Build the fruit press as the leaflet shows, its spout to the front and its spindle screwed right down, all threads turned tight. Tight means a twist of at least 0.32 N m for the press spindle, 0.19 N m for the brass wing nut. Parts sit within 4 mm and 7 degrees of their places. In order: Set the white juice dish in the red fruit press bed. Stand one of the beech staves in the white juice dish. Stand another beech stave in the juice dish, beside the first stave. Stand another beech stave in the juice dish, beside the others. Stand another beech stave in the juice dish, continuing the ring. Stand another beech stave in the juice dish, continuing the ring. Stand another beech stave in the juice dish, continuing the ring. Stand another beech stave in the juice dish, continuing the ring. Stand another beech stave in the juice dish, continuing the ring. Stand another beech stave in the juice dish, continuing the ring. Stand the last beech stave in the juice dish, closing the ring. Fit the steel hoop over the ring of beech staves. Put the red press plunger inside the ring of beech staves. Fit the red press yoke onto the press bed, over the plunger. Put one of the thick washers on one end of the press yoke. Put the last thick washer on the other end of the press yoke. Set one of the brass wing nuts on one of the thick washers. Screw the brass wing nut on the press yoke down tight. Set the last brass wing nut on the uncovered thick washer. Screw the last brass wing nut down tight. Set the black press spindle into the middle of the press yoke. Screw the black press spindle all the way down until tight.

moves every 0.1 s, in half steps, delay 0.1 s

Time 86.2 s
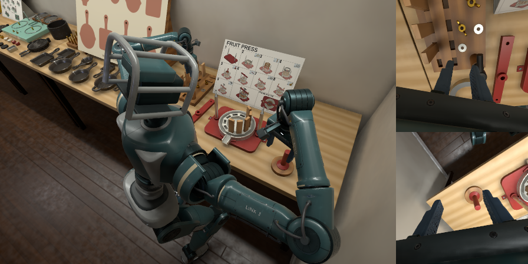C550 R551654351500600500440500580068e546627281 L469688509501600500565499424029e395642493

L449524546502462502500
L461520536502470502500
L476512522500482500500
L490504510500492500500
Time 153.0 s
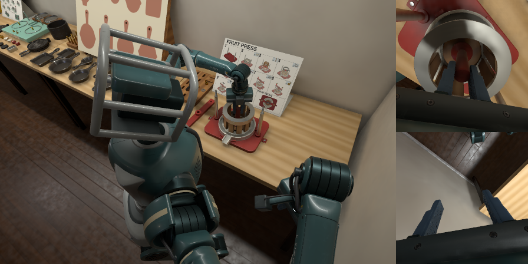C550 R541638291500600500471500596068e512611227 L530693436500600500600500495023e466638476

hold
hold
L500506500500500500521
hold
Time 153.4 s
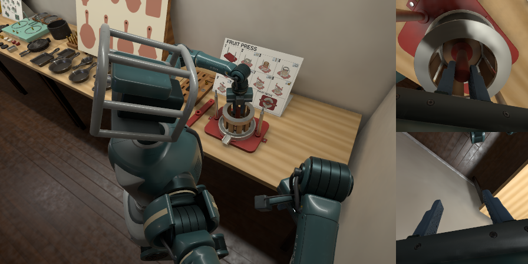C550 R541638291500600500471500596068e512611227 L530693436500600500600500494023e466638476

hold
hold
hold
hold
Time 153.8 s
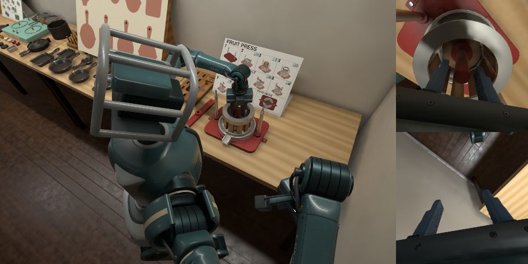C550 R541638291500600500471500596068e512611227 L530694436500600500600500494044e466639476

L500496500
L500478500
L496460499
L478450500500506500500
L451450501500514500500
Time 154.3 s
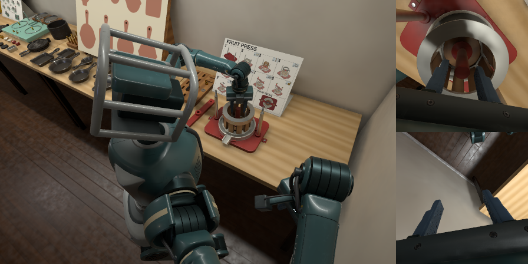C550 R541638291500600500471500596068e512611227 L529689436500600500600500494044e464637477

L422460506500524500500
L400474513500530502500
L392488525500534502500
L392496538500536502508
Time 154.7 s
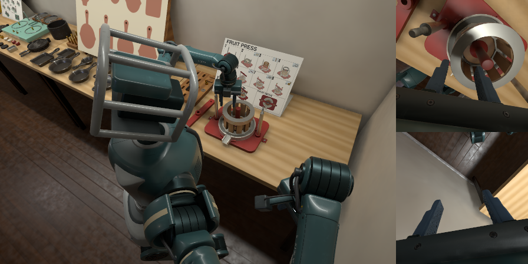C550 R541638291500600500471500596068e512611227 L512681438501600500597500476044e446636479

L399502553500536502500
L412510560500534502504
L433528555500526502500
L455546545500520502500
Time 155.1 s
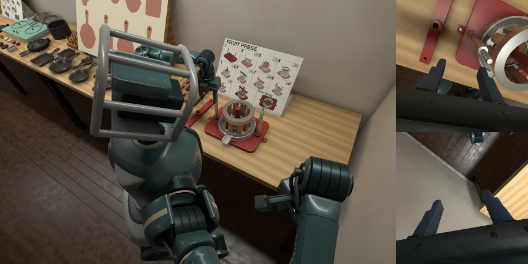C550 R541638291500600500471500596068e512611227 L492682449501600500588499453055e420638475

Re500500500 L471560536500514502500e455508482
L480566531500510500500
L482568531502510500500
L481568529502510500500
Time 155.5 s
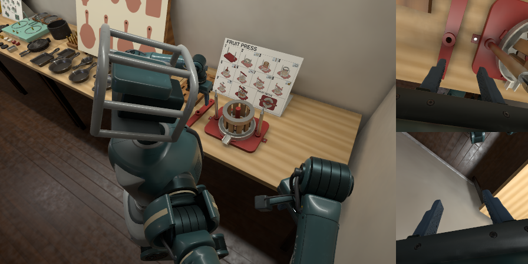C550 R541638291500600500471500596068e512611227 L486695457500600499583500444055e412638471

L481568529500510500500
L483564527500508500500
L486556524500508500500
L491540517
